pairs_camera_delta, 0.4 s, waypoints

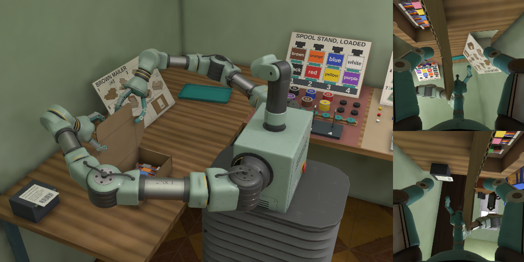R -276 -66 1548, -41 90 -15, 64 16 -75, 93, tips 0 -55 146, 47 27 147, -47 27 147. L -353 15 1422, 25 19 95, -96 17 22, 94, tips 0 55 147, 47 -27 147, -47 -27 147. Base. Camera 1817, -1 -84 -54

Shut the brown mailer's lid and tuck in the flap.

R: position x=+1 y=+2 z=-9 rotation rx=+6.8 ry=-14.1 rz=+2.6 grip=+1 thumb thumb_x=+0 thumb_y=+0 thumb_z=+0 index index_x=+0 index_y=+0 index_z=+0 middle middle_x=+0 middle_y=+0 middle_z=+0 | L: position x=+7 y=-6 z=+2 rotation rx=+4.0 ry=+2.8 rz=+14.9 grip=+1 thumb thumb_x=+0 thumb_y=+0 thumb_z=+0 index index_x=+0 index_y=+0 index_z=+0 middle middle_x=+0 middle_y=-1 middle_z=+0 | base forward=+0 left=+0 turn_left=+0.0
